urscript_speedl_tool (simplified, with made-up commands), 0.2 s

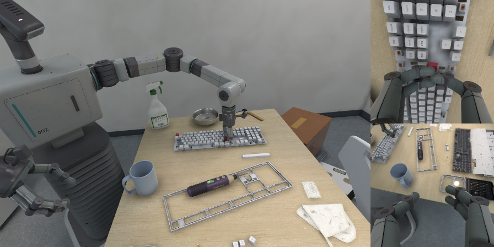R -330 341 291, 62 77 15, 23 0 -97, 51, tips 0 -35 145, 12 34 147, -12 34 146. L 146 561 730, 1 100 0, -1 0 -100, 0, tips 0 5 127, 12 -3 128, -12 -2 128. Camera 581, -6 53 85, 99 11 0

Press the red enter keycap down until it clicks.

right: speedl(in_tool([-0.002, 0.001, -0.002, 0.00, 0.00, 0.00]), a=5)
right: rq_move(151)
right: set_thumb([0.000, 0.000, 0.000])
right: set_index([0.000, 0.000, 0.000])
right: set_middle([0.000, 0.000, 0.000])
left: speedl(in_tool([-0.001, 0.001, 0.034, -0.01, 0.01, -0.01]), a=5)
left: rq_move(255)
left: set_thumb([0.000, 0.000, 0.000])
left: set_index([0.000, 0.000, 0.000])
left: set_middle([0.000, 0.000, 0.000])
